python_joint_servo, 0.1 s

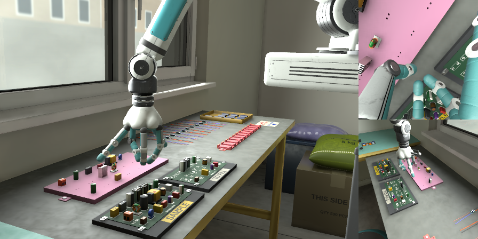R joints -41 51 102 0 27 -135, 448 342 53, 0 -1 -100, -100 6 0, 18, tips 0 -17 147, 113 -37 129, 10 14 147, -10 14 146, -113 -37 129. Torso joints 762. Camera -272 999 348, 66 -73 -18, -74 -67 3
arm.servo_j([-0.722, 0.893, 1.779, -0.006, 0.475, -2.348])
arm.gripper.move(0.018)
arm.move_thumb(0.000, -0.017, 0.147)
arm.move_index(0.113, -0.037, 0.129)
arm.move_middle(0.010, 0.014, 0.147)
arm.move_ring(-0.010, 0.014, 0.146)
arm.move_little(-0.113, -0.037, 0.129)
torso.move(0.762)

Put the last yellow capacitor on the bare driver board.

arm.servo_j([-0.762, 0.974, 1.615, -0.003, 0.546, -2.569])
arm.move_thumb(0.000, -0.018, 0.146)
arm.move_little(-0.113, -0.036, 0.129)
